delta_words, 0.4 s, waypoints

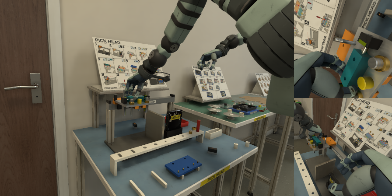R 292 9 834, -24 82 -52, -91 0 41, 30, tips 12 18 105, 20 61 105, 5 61 105, -8 34 55. L -59 152 701, -28 94 -20, 60 1 -80, 30, tips 12 -18 104, 20 -61 105, 6 -61 105, -9 -35 48. Base. Camera 401, 1 21 98, 100 -5 0

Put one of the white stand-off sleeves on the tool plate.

R right 17 down 26 near 6 tipaway 4 ccw 13 close 1t500500499i500500500m500500500r500500500 L left 4 up 26 near 14 tipaway 3 tipright 5 open 1t500501500i500500500m500500500r500501504 B500500500
